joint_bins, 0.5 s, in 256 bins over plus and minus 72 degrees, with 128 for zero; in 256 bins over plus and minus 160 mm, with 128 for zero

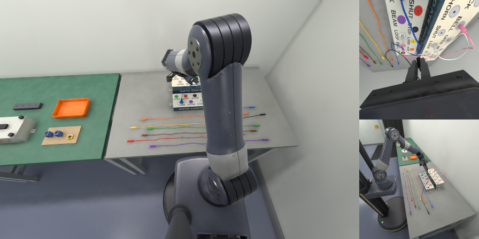R joints -25 41 82 -45 61 108, 569 85 194, 32 -53 -79, 86 51 0, 11. Torso joints 531. Base. Camera 7 156 740, 50 1 -87, 3 -100 0

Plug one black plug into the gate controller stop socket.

127 146 128 113 119 148 0 128 128 128 128
